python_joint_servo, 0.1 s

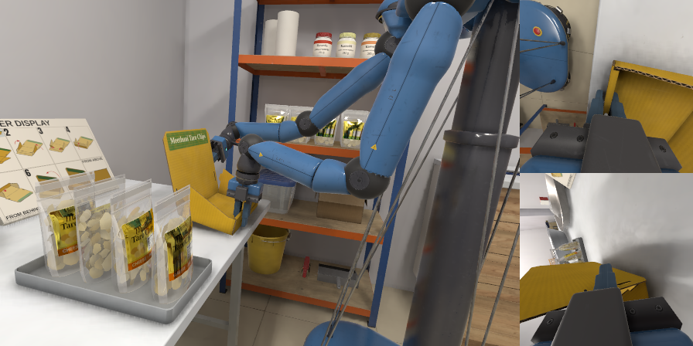R joints 10 38 49 56 -86 -9, 680 -136 882, 18 80 -57, 0 -58 -82, 0. L joints -21 7 94 -2 -97 111, 468 70 772, 8 0 -100, 100 0 8, 14. Torso joints 662. Base. Camera 235 842 1092, 23 -95 -21, -97 -25 8
right.servo_j([0.176, 0.665, 0.850, 0.972, -1.498, -0.150])
right.gripper.move(0.000)
left.servo_j([-0.374, 0.115, 1.647, -0.029, -1.686, 1.945])
left.gripper.move(0.014)
torso.move(0.662)
base.move(0.000, 0.000, 0.000)

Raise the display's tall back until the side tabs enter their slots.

right.servo_j([0.181, 0.654, 0.866, 0.957, -1.592, -0.146])
left.servo_j([-0.349, 0.185, 1.541, 0.013, -1.755, 1.927])
left.gripper.move(0.000)
